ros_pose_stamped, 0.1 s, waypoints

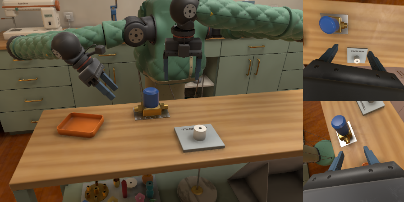R 573 -422 109, 17 62 -77, 97 -26 0, 61. L 640 -197 169, 0 0 -100, 28 96 0, 90. Base. Camera 1342 -480 478, -85 22 -47, 25 97 -1
right_pose: {position: {x: 0.5732, y: -0.4220, z: 0.1094}, orientation: {x: -0.746, y: -0.573, z: -0.269, w: 0.206}}
right_gripper: {position: 0.0610}
left_pose: {position: {x: 0.6397, y: -0.1966, z: 0.1693}, orientation: {x: -0.141, y: -0.990, z: -0.002, w: 0.002}}
left_gripper: {position: 0.0900}
base: {forward: 0.0000, left: 0.0000, turn_left: 0.000}

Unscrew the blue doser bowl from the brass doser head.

right_pose: {position: {x: 0.5673, y: -0.4049, z: 0.0894}, orientation: {x: -0.707, y: -0.604, z: -0.279, w: 0.238}}
left_pose: {position: {x: 0.6051, y: -0.2496, z: 0.1593}, orientation: {x: -0.372, y: -0.928, z: -0.001, w: -0.002}}
left_gripper: {position: 0.0850}
base: {forward: -0.0003, left: 0.0001, turn_left: 0.000}
